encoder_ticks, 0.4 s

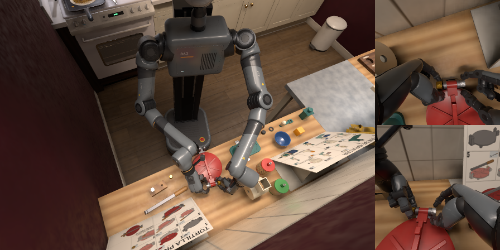R joints 26 17 -33 87 24 -52 59, 651 -20 43, 2 57 -82, 99 -11 -5, 12, tips 17 27 124, 25 68 125, 6 44 75, -13 40 66. L joints 61 23 -54 53 74 -81 73, 643 56 37, -52 -53 -67, -58 -36 73, 14, tips 17 -25 124, 25 -67 126, 6 -44 75, -13 -40 67. Torso joints 725. Base. Camera 809 -174 1070, -44 10 -89, 14 99 4
2344,2247,1675,3040,2318,1451,2714,12,17,27,124,25,68,125,6,44,75,-13,40,66,2742,2309,1428,2654,2887,1126,2882,14,17,-25,124,25,-67,126,6,-44,75,-13,-40,67,725,0,0,2048

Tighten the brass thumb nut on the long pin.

2343,2245,1673,3034,2316,1456,2714,10,16,28,124,24,61,125,6,44,74,-13,40,67,2745,2304,1428,2642,2888,1128,2877,9,17,-30,124,25,-63,125,6,-44,75,-13,-40,66,725,0,0,2048
